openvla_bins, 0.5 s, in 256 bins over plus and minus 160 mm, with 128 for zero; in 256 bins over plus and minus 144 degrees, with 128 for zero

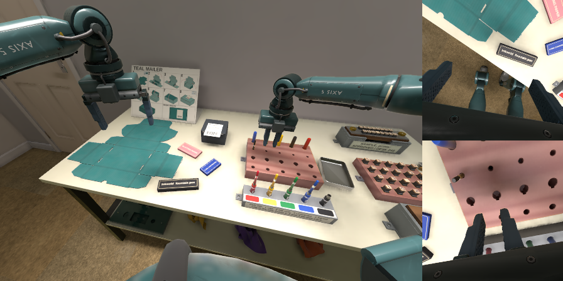R 217 8 576, 0 77 63, 98 13 -16, 23. L -226 -50 422, 0 77 64, 98 -12 15, 110. Base. Camera 512, 0 -77 -64

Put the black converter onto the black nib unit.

104 117 178 128 128 128 53 128 128 128 128 128 128 255 128 128 128
